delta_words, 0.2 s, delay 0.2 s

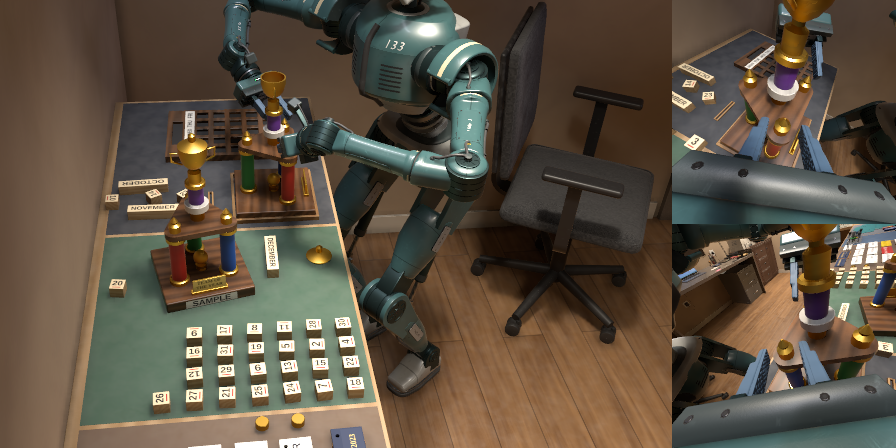R -98 1013 1768, 59 43 -68, -76 1 -65, 41. L -62 1008 1628, -35 57 74, 90 -1 43, 42. Base. Camera 1202, 2 60 80, 100 -4 0

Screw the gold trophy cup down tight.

R right 14 down 10 near 16 tipaway 0 close 7 L left 7 down 13 away 14 tipaway 0 close 8 B500500500
